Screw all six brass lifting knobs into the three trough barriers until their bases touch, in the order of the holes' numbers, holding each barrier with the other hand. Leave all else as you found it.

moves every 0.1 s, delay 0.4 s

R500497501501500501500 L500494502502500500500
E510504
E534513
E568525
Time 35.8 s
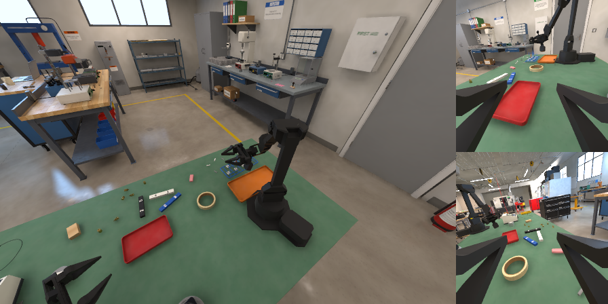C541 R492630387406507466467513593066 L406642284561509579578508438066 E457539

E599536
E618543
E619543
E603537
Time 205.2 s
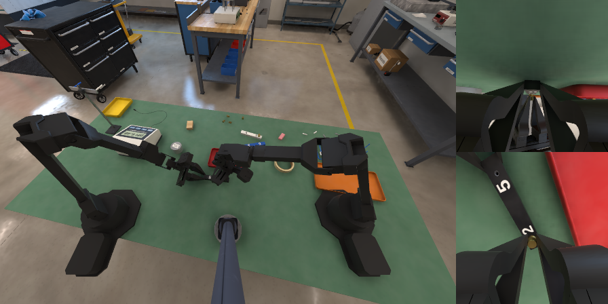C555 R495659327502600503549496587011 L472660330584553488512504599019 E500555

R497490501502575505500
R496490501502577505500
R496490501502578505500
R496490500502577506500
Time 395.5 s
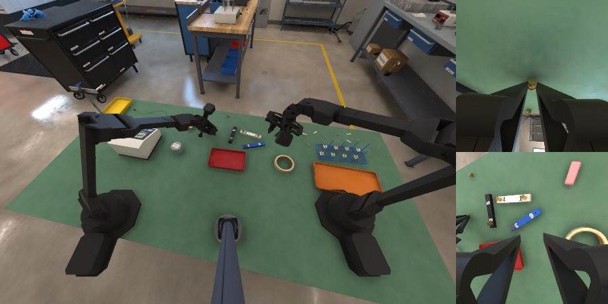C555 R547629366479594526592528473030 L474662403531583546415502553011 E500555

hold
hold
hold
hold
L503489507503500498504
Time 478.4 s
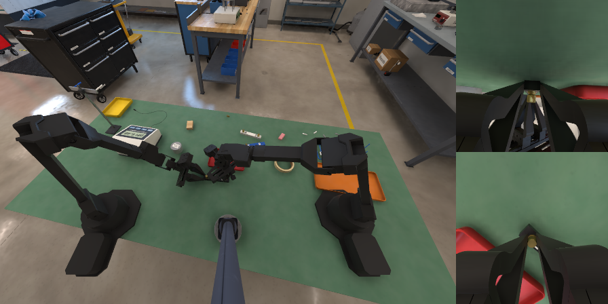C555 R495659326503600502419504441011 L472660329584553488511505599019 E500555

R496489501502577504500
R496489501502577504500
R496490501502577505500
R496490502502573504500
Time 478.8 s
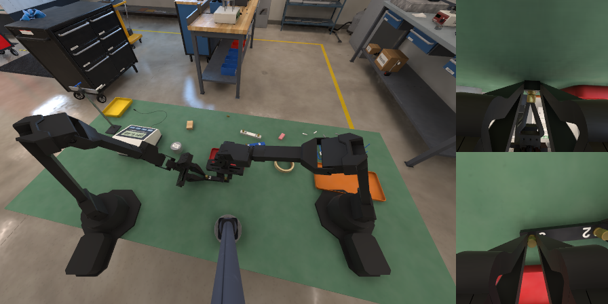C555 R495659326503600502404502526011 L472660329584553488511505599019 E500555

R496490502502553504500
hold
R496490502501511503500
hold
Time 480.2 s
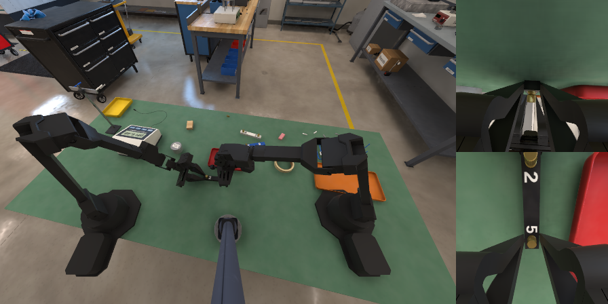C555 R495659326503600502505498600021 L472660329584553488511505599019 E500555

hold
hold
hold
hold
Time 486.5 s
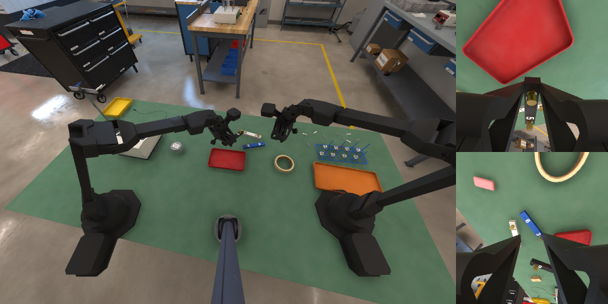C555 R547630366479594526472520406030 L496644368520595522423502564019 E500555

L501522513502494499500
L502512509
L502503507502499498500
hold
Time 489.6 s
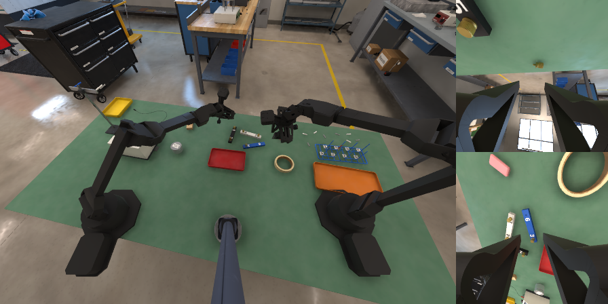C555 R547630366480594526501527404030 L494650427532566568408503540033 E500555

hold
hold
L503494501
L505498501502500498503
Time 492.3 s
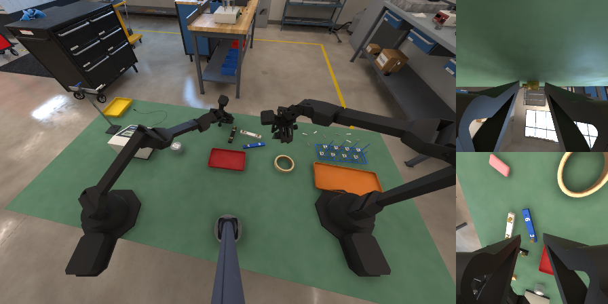C555 R547630366480594526501527404030 L496663436537559572410502544033 E500555

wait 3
L503469503504500497500
L505455498
L502442491
L498431483502498497500
L491427472501494498500
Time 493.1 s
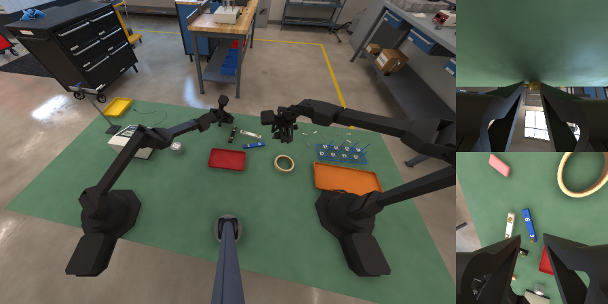C555 R547630366480594526501527404030 L496663436536560571410503544020 E500555

L483432462499489499500
L473444454500485500500
L467454450502483501500
L464469449506484501500
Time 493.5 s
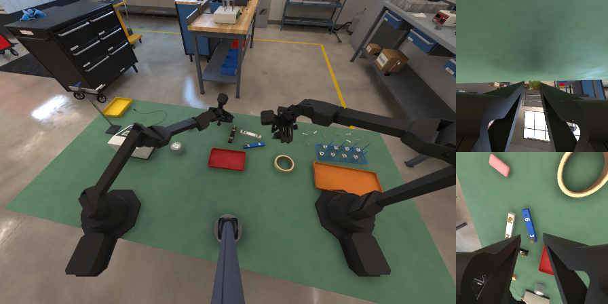C555 R547630366480594526501527404030 L495658434535561571410502543020 E500555

L464483451509485500500
L469495457511489498500
L476504467511493497500
L482515482508497498500
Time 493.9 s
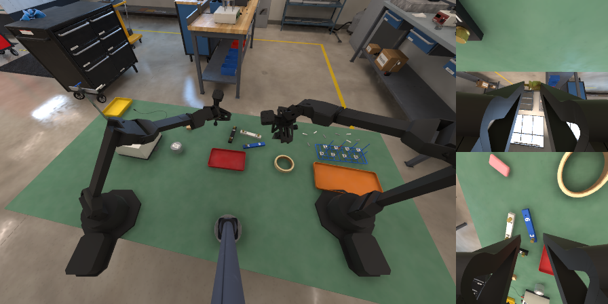C555 R547630366480594526501527404030 L487647421523564573404504527020 E500555

L487521496
L494517507
L500515511503501500500
L501507511
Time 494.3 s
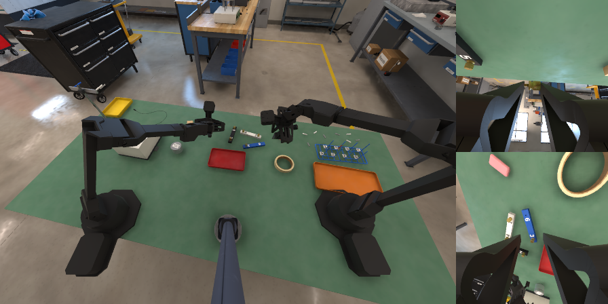C555 R547630366480594526501527404030 L476650406511559580401503511020 E500555

L504499510
hold
L504491507
hold
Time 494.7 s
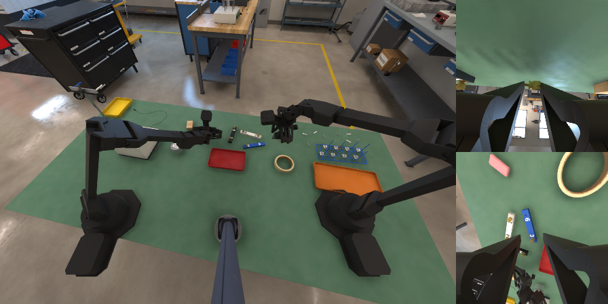C555 R547630366480594526501527404030 L473659405510557582401503510020 E500555

hold
L502491506502499498510
L502491506502499498505
hold
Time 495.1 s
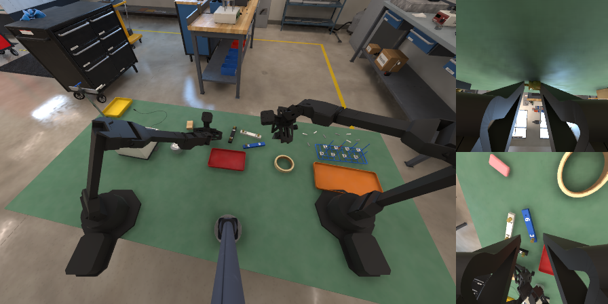C555 R547630366480594526501527404030 L473661406510556582401502511020 E500555

hold
hold
hold
hold
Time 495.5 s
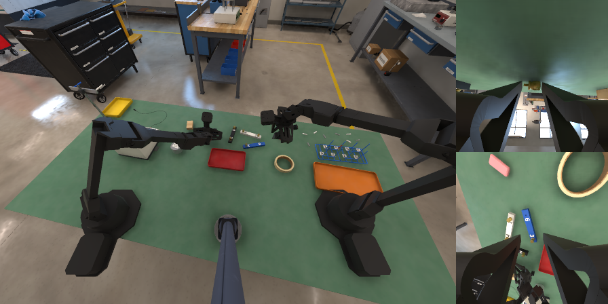C555 R547630366480594526501527404030 L473661406510556582401502511025 E500555

hold
L502491505502500498508
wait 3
L502485502502500498504
L502474497
L501459495502498496500
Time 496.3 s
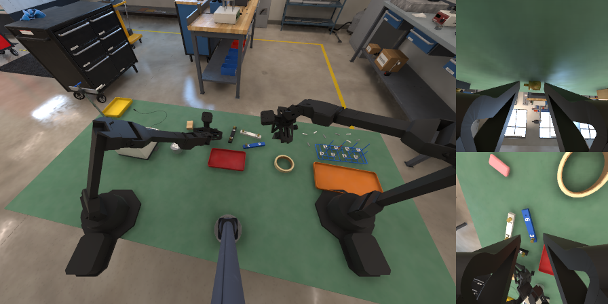C555 R547630366480594526501527404030 L473661406510556582401503511033 E500555

L500443496503494493500
L496438503501486488500
L486449513497473483500
L480459521493462476500
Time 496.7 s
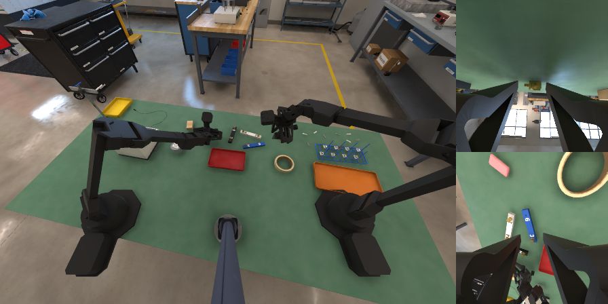C555 R547630366480594526501527404030 L473661406510556582401503511037 E500555

L477466524490453470500
L479476519486449467497
L486490510482449466500
L497498500478452466500
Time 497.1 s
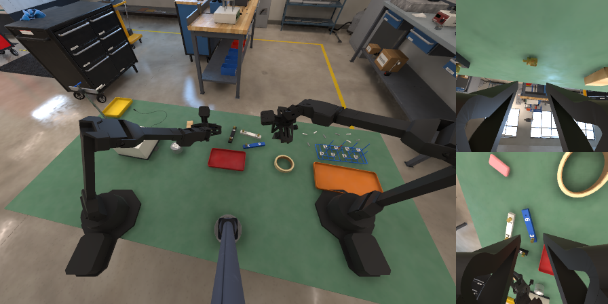C555 R547630366480594526501527404030 L471651405503557582400509498037 E500555

L508503492475455466500
L518504486473460466500
L525502482472465468500
L528498482475473471500
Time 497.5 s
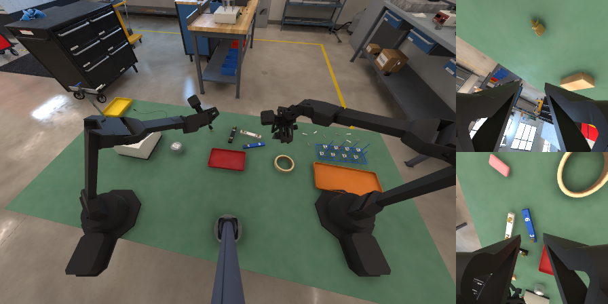C555 R547630366480594526501527404030 L463645410483571569422533446034 E500555

L526494485480481477500
L520491490487488483500
hold
hold
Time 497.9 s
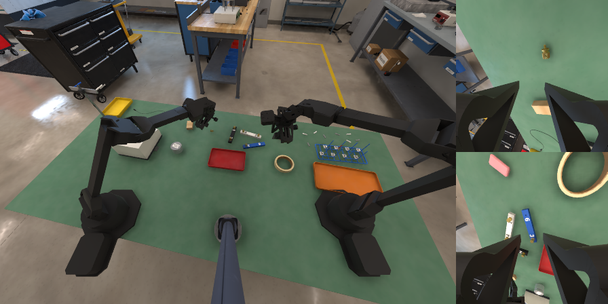C555 R547630366480594526501527404030 L467650406486592536469531410034 E500555

hold
hold
L500496505501499498497
L500503505501500498492
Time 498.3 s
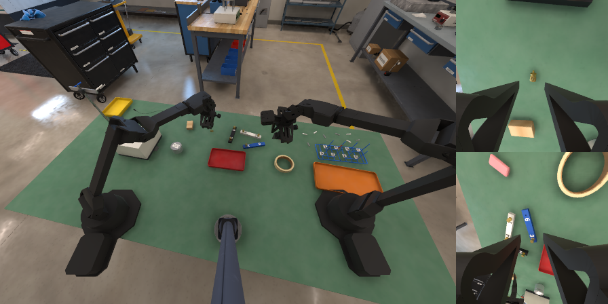C555 R547630366480594526501527404030 L473651401500599516489516402034 E500555

L500511507501501498500
L500516508501501498496
L500518508500501498500
L500515508
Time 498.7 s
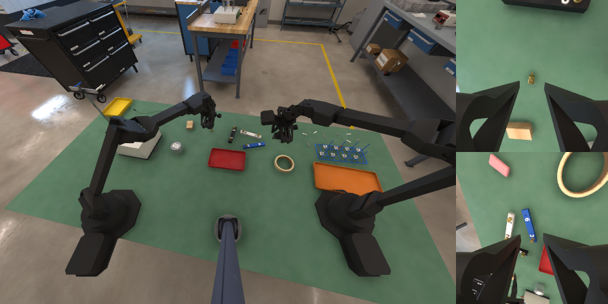C555 R547630366480594526501527404030 L473652400501599515490515402031 E500555

L500510507
L501504506
hold
hold
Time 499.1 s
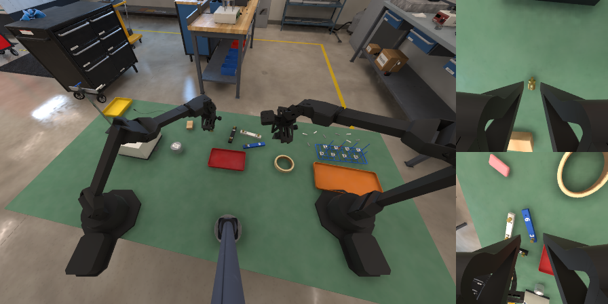C555 R547630366480594526501527404030 L474658402502599514489514402022 E500555

hold
hold
L506488504503501498500
L509487504
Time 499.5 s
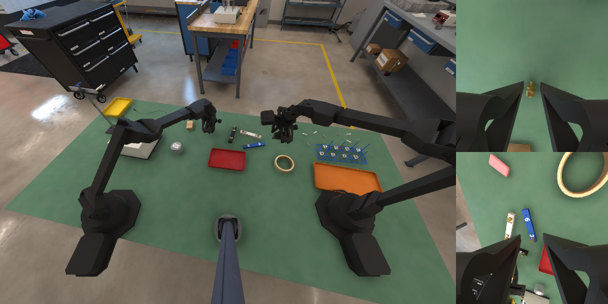C555 R547630366480594526501527404030 L474663402502599513489513401022 E500555

L510487504504501497500
L510488504
hold
L507489503503501498500
hold
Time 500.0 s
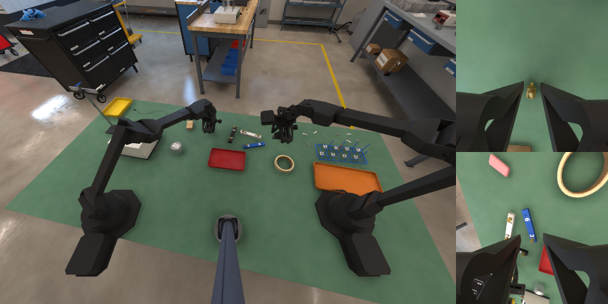C555 R547630366480594526501527404030 L474663403502599513489513401022 E500555

hold
L506488503503501498478
hold
hold
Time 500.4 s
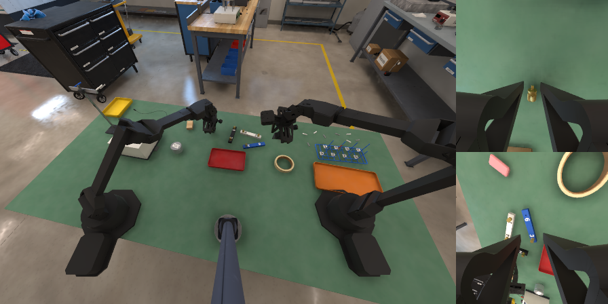C555 R547630366480594526501527404030 L475663403503599514489514402022 E500555

hold
hold
hold
hold
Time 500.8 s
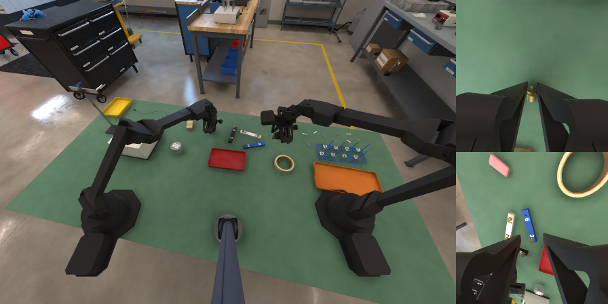C555 R547630366480594526502527404030 L475663403503599514489514402007 E500555

hold
hold
hold
L505488503502501498526
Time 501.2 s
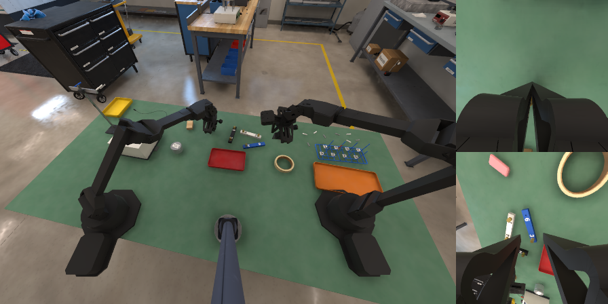C555 R547630365480594526502527404030 L475663403503599514488514402000 E500555

hold
hold
hold
hold
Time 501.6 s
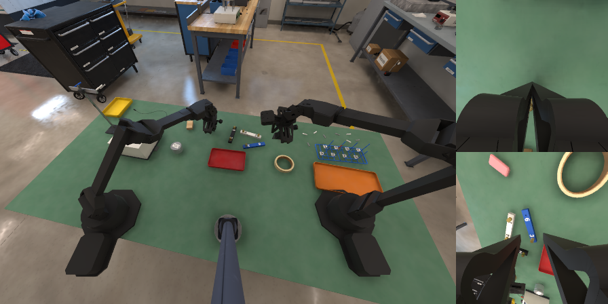C555 R547630365480594526502527404030 L475663403503599514488514402000 E500555

hold
hold
hold
hold
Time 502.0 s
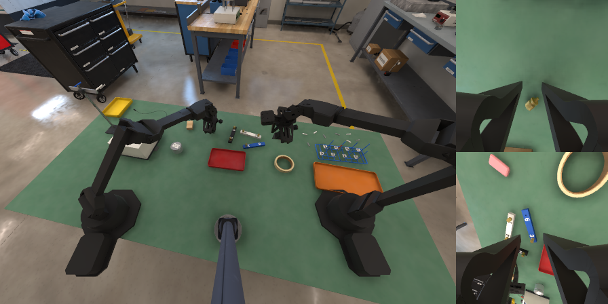C555 R547630365480594526502527404030 L475663403503599514488514402026 E500555

L505488503502500498503
L505488503502500498507
hold
L505483503503500498504
L507469503504501497500
L507455502505501496500
L505443500
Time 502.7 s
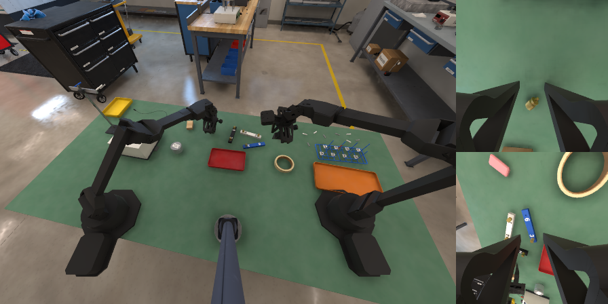C555 R547630365480594526502527404030 L475663403503599514488514402033 E500555

L503437499506501496497
L500443497505501497500
L499456496
L500468496
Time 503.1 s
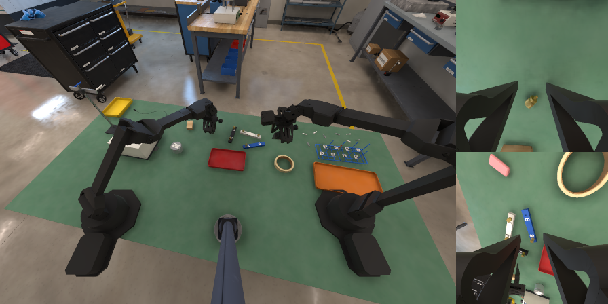C555 R547630365480594526502527404030 L475661402502599513488513402037 E500555

hold
hold
hold
hold
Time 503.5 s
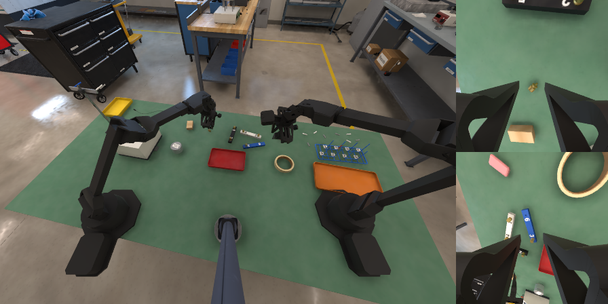C555 R547630365480594526502527404030 L474651401503599515488515402034 E500555

hold
L501475504504505497500
L498475506504511497500
L495475507504522498500
L492476507504531498500
L490476507505537499500
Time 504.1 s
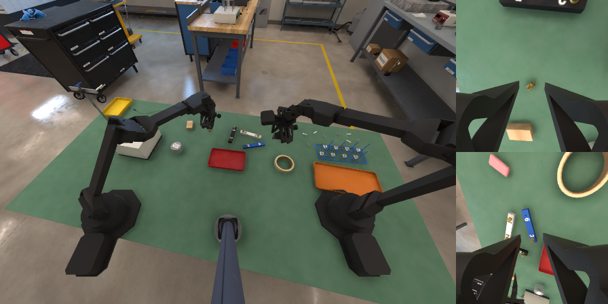C555 R547630365480594526502527404030 L473651400502599514488515402034 E500555

L491477507505538499500
L493478505505532498500
L495479504505523498500
L497479503504513497500
